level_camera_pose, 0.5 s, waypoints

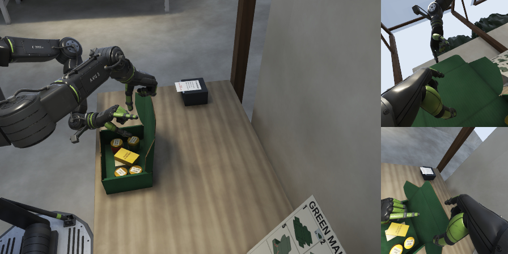R -151 660 866, -1 100 -2, 68 2 73, 55, tips 14 0 124, 21 105 125, 5 35 69, -9 37 59, -21 38 55. L -209 822 922, 92 35 -19, -34 94 6, 57, tips 14 0 124, 21 -105 124, 5 -40 64, -9 -38 59, -21 -38 55. Base. Camera 989, 0 67 75, 100 -1 0
R462665467499600498568502573055t500500500i500500500m500500500r500500500l500500500 L448705480592535481466594506057t500500500i500500500m500500500r500500500l500500500 B500500500

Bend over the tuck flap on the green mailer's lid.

R461670467499600499568502573057i500501500m500504496l500500501 L453706480592535480466594507057m500501501
